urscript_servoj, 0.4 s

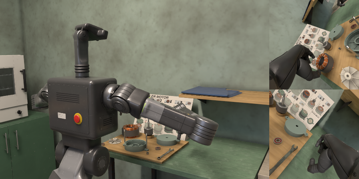R joints 33 67 -44 121 41 -54 44, 456 -270 114, 13 8 -99, 97 18 15, 26, tips 16 18 106, 16 76 108, 6 44 74, -10 40 66, -21 39 60. L joints 45 64 -52 129 40 -46 21, 456 182 181, 42 -4 -91, -67 66 -33, 29, tips 15 -16 124, 15 -77 125, 6 -44 74, -10 -40 66, -21 -39 60. Torso joints 321. Base. Camera -832 -853 595, 82 56 -15, 56 -83 -2
servoj([0.5831, 1.1661, -0.7745, 2.1075, 0.7168, -0.9401, 0.7639]) # right
rq_move(185) # right
set_thumb([0.016, 0.018, 0.106]) # right
set_index([0.016, 0.076, 0.108]) # right
set_middle([0.006, 0.044, 0.074]) # right
set_ring([-0.010, 0.040, 0.066]) # right
set_little([-0.021, 0.039, 0.060]) # right
servoj([0.7818, 1.1234, -0.9132, 2.2440, 0.7031, -0.8036, 0.3621]) # left
rq_move(177) # left
set_thumb([0.015, -0.016, 0.124]) # left
set_index([0.015, -0.077, 0.125]) # left
set_middle([0.006, -0.044, 0.074]) # left
set_ring([-0.010, -0.040, 0.066]) # left
set_little([-0.021, -0.039, 0.060]) # left
set_torso([0.321])
set_base([0.000, 0.000, 0.0000])

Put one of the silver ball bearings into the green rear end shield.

servoj([0.8375, 0.9762, -1.0077, 2.0603, 0.7987, -1.0564, 0.6846]) # right
set_middle([0.006, 0.044, 0.075]) # right
servoj([0.7787, 1.1233, -0.9143, 2.2421, 0.7003, -0.8001, 0.3622]) # left
rq_move(176) # left
set_middle([0.006, -0.044, 0.075]) # left
set_torso([0.322])
set_base([0.000, 0.000, -0.0001])
